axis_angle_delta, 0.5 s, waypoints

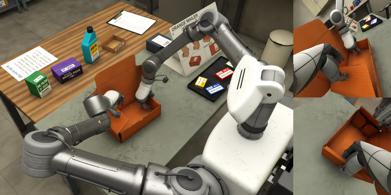R 589 -205 26, -4 -33 -94, 5 94 -33, 4, tips 17 38 133, 23 58 133, 6 59 131, -11 47 60. L 618 -18 132, 8 -19 -98, -38 90 -21, 46, tips 14 -22 134, 25 -84 136, 6 -84 135, -11 -84 131. Base. Camera -33 510 1087, 46 -51 -73, -75 -66 -1

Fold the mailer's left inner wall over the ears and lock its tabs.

right position: 0.1 0.0 -1.0; rotation: -0.98 0.14 0.14 1.1; gripper: 0.0; thumb: 0.6 4.2 -2.1; index: -0.1 -1.4 -0.6; middle: 0.0 -1.2 -0.5; ring: 0.0 0.0 0.0
left position: 0.9 11.0 1.3; rotation: -0.92 -0.35 -0.17 13.9; gripper: 4.9; thumb: 0.0 0.4 0.0; index: 0.0 -0.1 0.1; middle: 0.0 0.0 0.1
base: 0.0 0.0 0.0
